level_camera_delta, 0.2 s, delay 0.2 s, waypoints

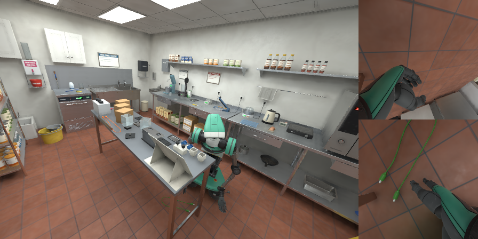R 288 1564 1270, 71 53 -46, -59 80 2, 48, tips 69 87 87, 34 144 97, 6 157 97, -23 145 97, -50 124 82. L 660 1466 972, 2 -7 -100, 2 -100 7, 30, tips 15 -24 124, 21 -69 125, 4 -70 125, -12 -70 122, -28 -72 109. Base. Camera 1679, 4 38 92, 100 -9 0

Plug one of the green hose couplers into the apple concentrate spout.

R500499499499500500501t500500500i500502496m500500500r500503496l500500500 L500500500500500500500t500499499i500500500m500500500r500499500l500500500 B541533601
